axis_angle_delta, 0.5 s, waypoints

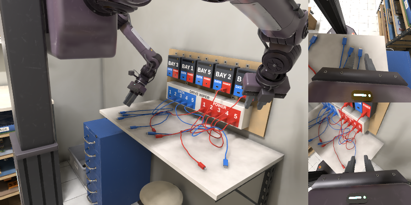R 453 -394 240, 44 43 -79, 71 -71 0, 27. L 391 275 56, -60 3 -80, 5 100 0, 30. Base. Camera -198 -737 453, 58 75 -31, 80 -59 5

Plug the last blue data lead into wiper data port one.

right position: 0.0 0.0 0.0
left position: -1.8 0.3 -4.1; rotation: 0.07 0.24 -0.97 3.3
base: 0.0 0.0 0.0
